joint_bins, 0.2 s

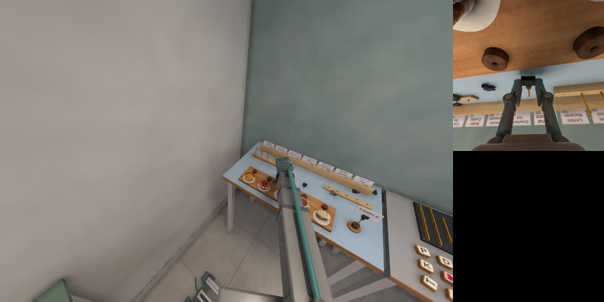R joints 4 86 81 81 -20 -61 -139, 759 -116 41, 39 -32 -86, 64 77 0, 25. Torso joints 652. Base. Camera 40 181 795, 78 10 -62, 13 -99 0

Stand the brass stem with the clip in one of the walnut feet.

124 135 137 137 131 98 157 0 128 128 128 128
